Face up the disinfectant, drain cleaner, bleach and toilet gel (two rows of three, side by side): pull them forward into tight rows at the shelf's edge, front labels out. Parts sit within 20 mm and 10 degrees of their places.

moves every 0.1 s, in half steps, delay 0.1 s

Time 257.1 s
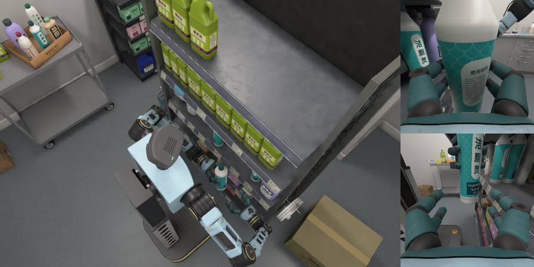C562 R535895360437500577577500563083t519451631i519550631m481550631r481450631e534838281 L519877383572499430430499428051t519533630i519466631m481466631r481534631e427851470

R485498515 L507496476
R470498533
R454498552
R442498565
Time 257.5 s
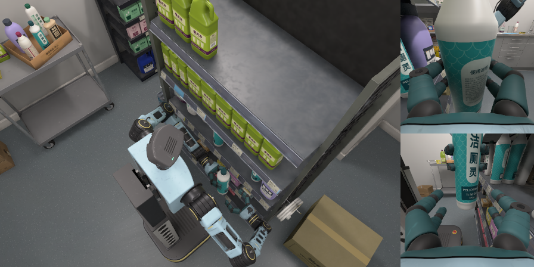C562 R534895362437500577577500563083t519451631i519550631m481550631r481450631e533838282 L521877378563499422422500437051t519533630i519466631m481466631r481534631e438847471

R439498570
R444498565
R454500554
R464500542
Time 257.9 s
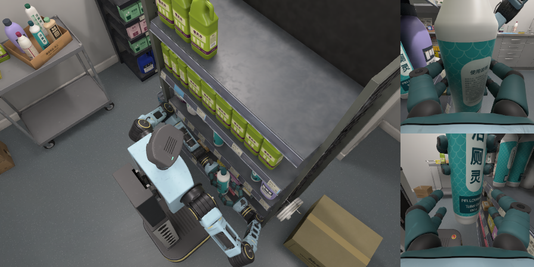C562 R525895373437500577577500563083t519451631i519550631m481550631r481450631e532841283 L521877377563499422422500437051t519533630i519466631m481466631r481534631e438846471

R475498526
hold
R493498504
Rt500506500i500494500m500494500r500505500
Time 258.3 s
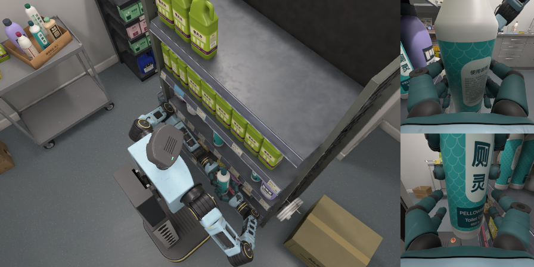C562 R520895378437500577577500563083t519451631i519550631m481550631r481450631e532843284 L521877377563500422422500437051t519533630i519466631m481466631r481534631e438846471

Rt500512500i500488500m500488500r500511500
Rt500512500i500488500m500488500r500511500
Rt500512500i500488500m500488500r500511500
Rt500502500i500489500m500489500r500511500
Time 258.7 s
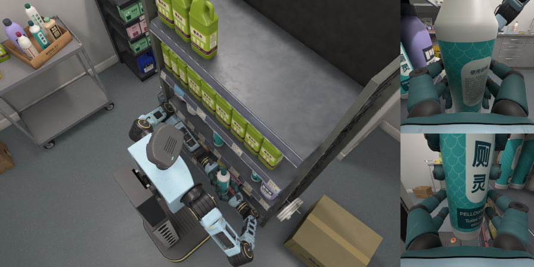C562 R520895378437500577577500563065t519460631i519541631m481541631r481458631e532843284 L521877377563500422422500437051t519533630i519466631m481466631r481534631e438846471

Rt500498500i500501500m500495500r500510500
Rt500509499i500487499m500488499r500512499
Rt500520496i500473494m500475494r500526494 L496496499500500502500
Rt500527493i500461488m500463488r500537488
Rt500526494
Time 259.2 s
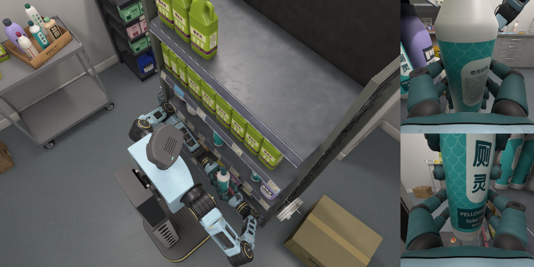C562 R520895378437500578578500563057t519463631i519537631m481535631r481463631e532843284 L521877377563500422422500437051t519533630i519466631m481466631r481534631e438846471

L496496501
Rr500535489
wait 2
L496498501t500489498i500517497m500516497r500483496
Lt500501500i500501500m500499500r500499500
Lt500502500i500498500m500498500r500502500
Lt500504500i500496500m500496500r500504500
Lt500510500i500490500m500491500r500510500
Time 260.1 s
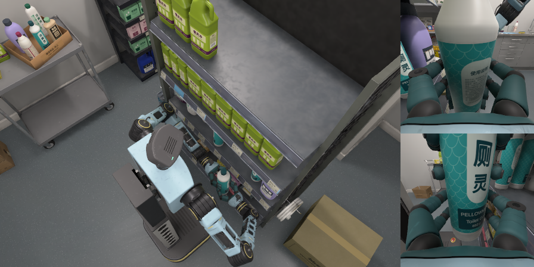C562 R520895378437501578578500563056t519464631i519536631m481535631r481464631e532843284 L521877377563500422422500437055t519535630i519464631m481464631r481536631e438846471

Lt500514501i500486500m500486500r500514500
Lt500510501i500490500m500490500r500510500
Li500495500m500495500
hold
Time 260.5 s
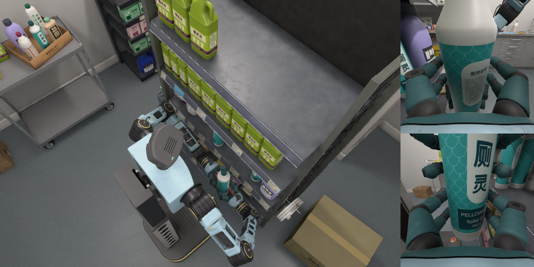C562 R520896378437501578578500563056t519464630i519536631m481535631r481464631e532843284 L521877377563500422422499437079t519548631i519453631m481453631r481547631e438846471

hold
L491498506
R496494501 L481498518
R496492501 L468498535
L454500552
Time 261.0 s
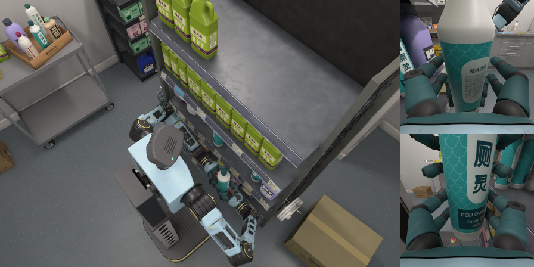C562 R520895378437500577577500563056t519464630i519536631m481535631r481464631e532843284 L520877379563500422422499437080t519548631i519452631m481452631r481548631e437846472

L444500565
L439498572
L444498567
L453498557
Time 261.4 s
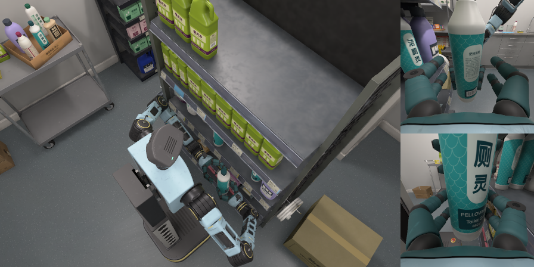C562 R520895378437501577578500563056t519464630i519536631m481535631r481464631e532843284 L512877389563501422422499437080t519548631i519452631m481452631r481548631e430840477

L465498540
hold
hold
hold
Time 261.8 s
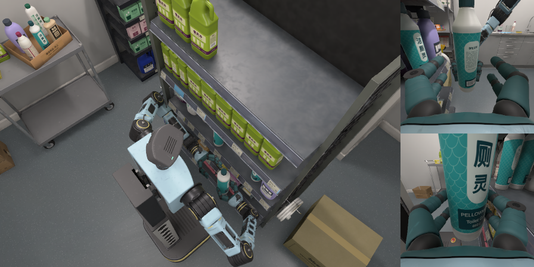C562 R520895378437501578578500563056t519464630i519536631m481535631r481464631e532843284 L507877395563500422422499437080t519548631i519452631m481452631r481548631e425835481

hold
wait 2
R498494498
R496494499 L496498499
hold
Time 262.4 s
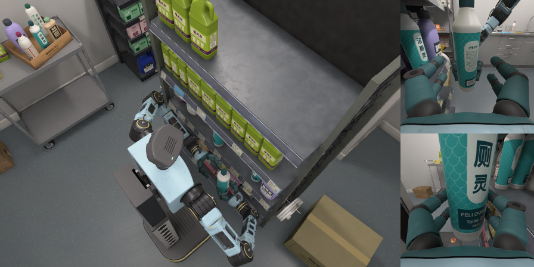C562 R520895378437501578578500563056t519464630i519536631m481535631r481464631e532843284 L507877395563500422422499437080t519548631i519452631m481452631r481548631e425835481

hold
hold
hold
Re513492505
Re527482511
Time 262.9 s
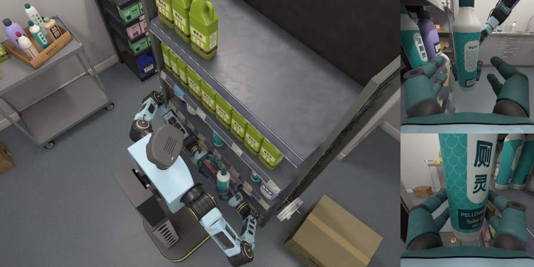C562 R520895378437501578578500563056t519464630i519536631m481535631r481464631e532843284 L506877395563500422422499437080t519548631i519452631m481452631r481548631e424835481

Re536474515
Re538470517
Re539470519
Re537472519
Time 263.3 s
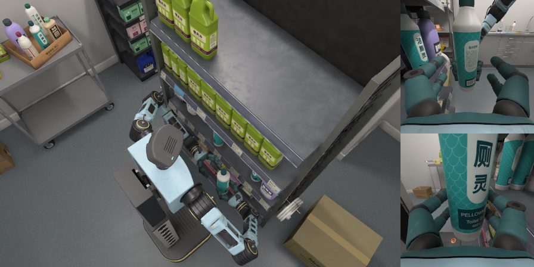C562 R520895378437500577577500563056t519464630i519536631m481535631r481464631e536839285 L506877395563500422422499437080t519548631i519452631m481452631r481548631e424835481

R500496500e532474518 L496498501
R505496505500508500500e519482510 L493498506502494498500
R511496512500518500500 L486498511502488498500
R519496523500530498500 L479498519500478498500
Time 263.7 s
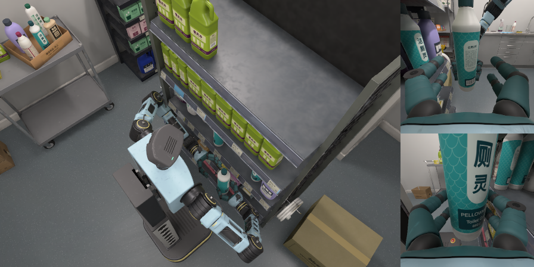C562 R521894379438500579579500562056t519464630i519536631m481535631r481464631e541835288 L506877396564500423423500436080t519548631i519452631m481452631r481548631e424835481

R522498528500540498500 L470500525500470500500
R527496533500546498500 L466500532500462500500
R532496536500550500500 L461502539500458500500
R534496538500552500500 L458504541500454498500
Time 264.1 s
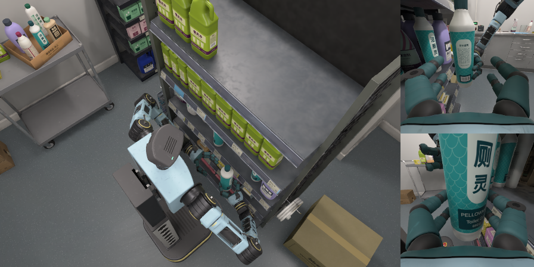C562 R525894384456501590590500544056t519464630i519536631m481535631r481464631e540835287 L503877400576500435435500424080t519548631i519452631m481452631r481548631e413838480

R535496540500552500500 L456510542500452498500
R533496540500552500500 L456516542500452500500
R533496540500552500500 L458522543500452500500
R530496539500552498500 L458526543500450500500e456510474
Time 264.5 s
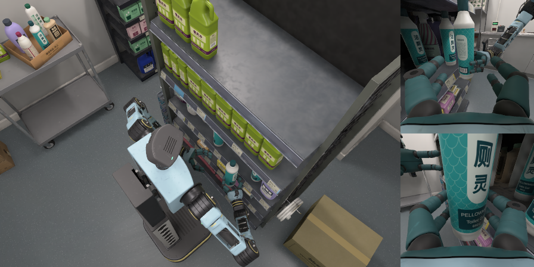C562 R532894391483500599599500517056t519464630i519537631m481535631r481464631e537837285 L496878407590500456456500410080t519548631i519452631m481452631r481548631e397840475

R532496538500552498500 L460528543500450500500
R530496539500552500500 L459528541500450500500
R530496539502554500500 L459526541500450500500
R530498539502554500500 L459522541500450500500
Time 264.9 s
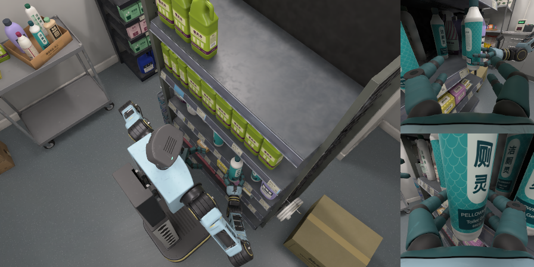C562 R538894397512500599599500488056t519464630i519537631m481535631r481464631e532843284 L490883415598500481481500402080t519548631i519452631m481452631r481548631e391841471

R530498539500554500500e432570518 L459516541500450500500
R530496539500554500500 L459510541500450500500
R532496538500554498500 L461504539500452498500
R532496538500554498500 L465502536500456498500
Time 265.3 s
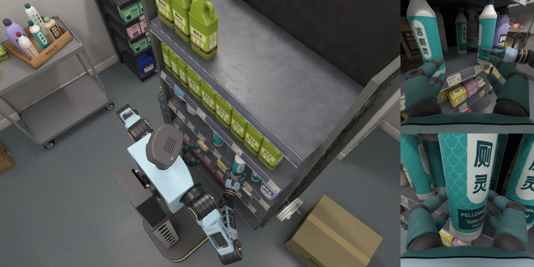C562 R544894404540500592592500460056t519464630i519537631m481535631r481464631e522854287 L484885423600501508508500400080t519548631i519452631m481452631r481548631e387844467

R532496538500554500500 L470500531500462498500
R530496539500554500500 L476498523500470500500
R530498539500554500500 L483498518500476500500
R531498541498552500500 L488498511
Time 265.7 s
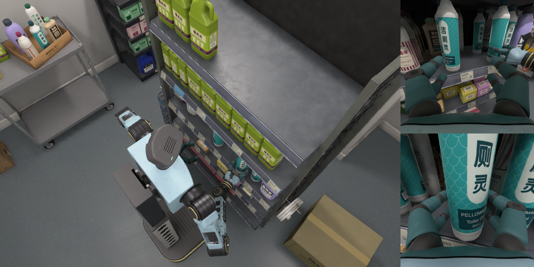C562 R550894410564499577577500436056t519464630i519537631m481535631r481464631e509865295 L480885428596500528528500404080t519548631i519452631m481452631r481548631e385846464

R533496540500552500500
R535496542500552500500
R535496542500554500500
R535496542500552500500
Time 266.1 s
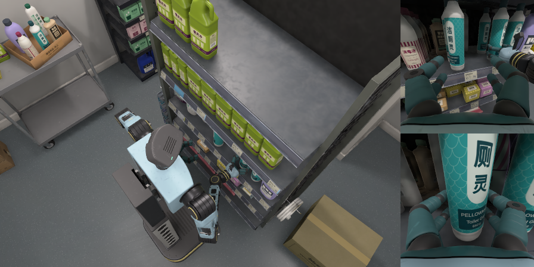C562 R556894416583499555555500417056t519464630i519537631m481535631r481464631e498873311 L479885429595500532532500405080t519548631i519452631m481452631r481548631e385847463

R533494542500548500500
R530494537500542500500
R527494531500536500500
R521494524500528500500
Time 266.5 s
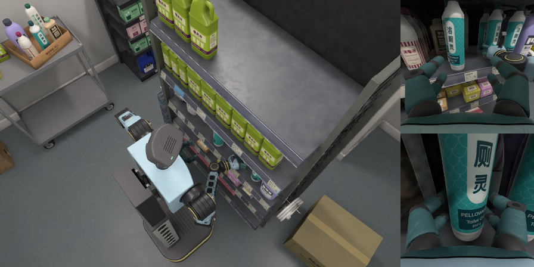C562 R562895422595499532532500405056t519464630i519536631m481535631r481464631e494875330 L479885429595500533533500405080t519548631i519452631m481452631r481548631e385847462

R516496519500520500500
R508502511
R505506503t500517497i500473493m500473493r500525494
R500506500500502502500t500505499i500492499m500492499r500507499
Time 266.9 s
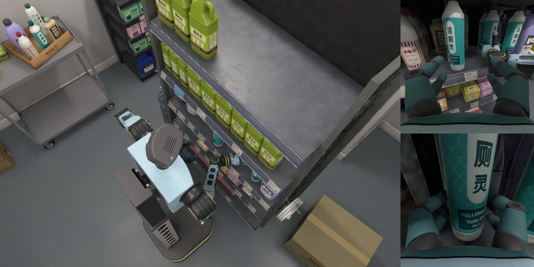C562 R564895425598499521521499402056t519464630i519537631m481535631r481464631e494873342 L479885429595500532532500405080t519548631i519452631m481452631r481548631e385847462

R500502498t500499500i500501500m500501500r500499500
Rt500497500i500503500m500503500r500497500
Rt500495500i500505500m500505500r500495500
Rt500488500i500512500m500512500r500488500
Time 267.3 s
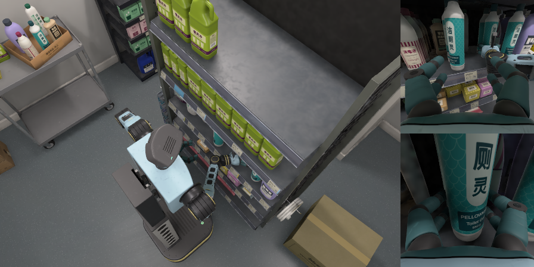C562 R564895425598500521521500402061t519461630i519539631m481538631r481462631e494873343 L478885429595500532532500405080t519548631i519452631m481452631r481548631e385847462

Rt500490501i500509500r500490500
Rt500494501m500507500r500493500
Rr500498500
hold
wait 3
